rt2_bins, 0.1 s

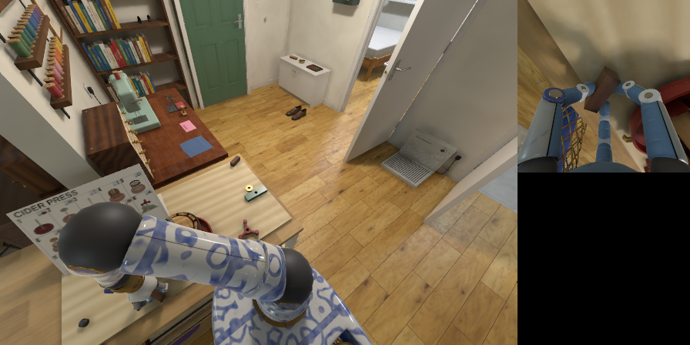R 321 347 53, 0 1 -100, 58 -82 0, 30, tips 0 -23 146, 20 13 148, -19 13 148. Base. Camera 6 109 856, 55 -36 -75, -55 -83 0

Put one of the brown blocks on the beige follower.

0 132 125 143 128 128 122 228 128 128 128 128 128 128 128 128 128 128 128 128
